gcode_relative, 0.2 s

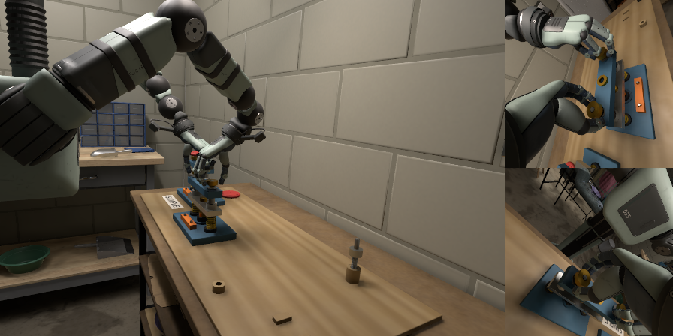R 427 -66 164, 0 1 -100, -99 13 0, 32, tips 13 17 104, 20 62 105, 5 61 105, -9 34 55. L 428 64 164, -1 0 -100, -68 73 0, 32, tips 13 -16 104, 20 -61 105, 5 -61 106, -8 -34 56. Base. Camera 146 -787 353, 47 86 -19, 88 -47 6

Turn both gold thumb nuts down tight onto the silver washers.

T1 G91 G1 X1.3 Y0.2 Z0.5 A-0.3 B-0.3 C15.7 S23.3
T1 M100 (thumb) 0.0 2.0 0.0
T1 M100 (index) 0.0 -2.0 0.0
T1 M100 (middle) 0.0 -1.0 0.0
T2 G91 G1 X0.1 Y0.9 Z0.1 A0.0 B-0.6 C13.8 S22.0
T2 M100 (thumb) 0.0 -1.0 0.0
T2 M100 (index) 0.0 2.8 0.0
T2 M100 (middle) 0.0 2.0 0.0
